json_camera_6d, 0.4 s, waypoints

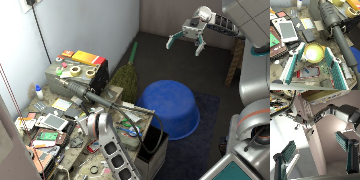R 201 -174 1163, -45 67 -59, 89 28 -37, 116. L -198 102 1110, -35 -5 94, 85 -45 29, 59. Camera 1036, 1 -70 -71
{"right": {"position": [0.201, -0.174, 1.163], "rotation": [0.083, 0.686, 0.723, 0.888, 0.279, -0.367], "gripper": 0.116}, "left": {"position": [-0.198, 0.102, 1.110], "rotation": [-0.407, -0.892, -0.195, 0.846, -0.449, 0.290], "gripper": 0.059}}

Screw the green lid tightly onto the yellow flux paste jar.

{"right": {"position": [0.117, -0.100, 1.133], "rotation": [0.104, 0.695, 0.712, 0.882, 0.266, -0.389], "gripper": 0.104}, "left": {"position": [-0.156, 0.105, 1.075], "rotation": [-0.706, -0.598, -0.379, 0.663, -0.746, -0.058], "gripper": 0.050}}
